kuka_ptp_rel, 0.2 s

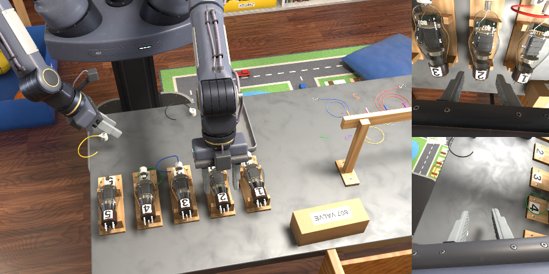R joints 2 47 5 97 20 37 54, 494 -60 856, 0 59 -80, 93 31 22, 38. L joints -6 69 -12 35 -9 62 4, 739 174 894, 26 0 -97, 1 100 0, 53. Torso joints 502. Camera 1323 52 1768, -64 10 -77, 17 99 -1

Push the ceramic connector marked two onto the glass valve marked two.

R: PTP_REL {A1 3.47, A2 0.50, A3 0.04, A4 -1.50, A5 2.46, A6 6.68, A7 1.72}
